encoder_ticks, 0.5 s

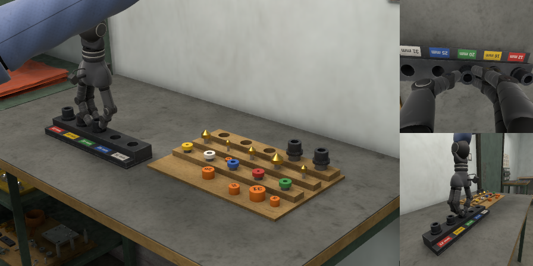R joints 112 16 -110 118 -65 12 94, 608 71 75, -1 7 -100, -12 99 7, 21, tips 0 -23 176, 15 20 177, -15 23 178. Torso joints 624. Camera -223 -1445 751, 57 72 -39, 78 -63 -4
3324,2234,801,3385,1314,2189,3118,21,0,-23,176,15,20,177,-15,23,178,624

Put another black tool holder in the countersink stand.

3325,2234,802,3385,1313,2190,3118,28,0,-27,176,15,24,178,-15,26,178,624
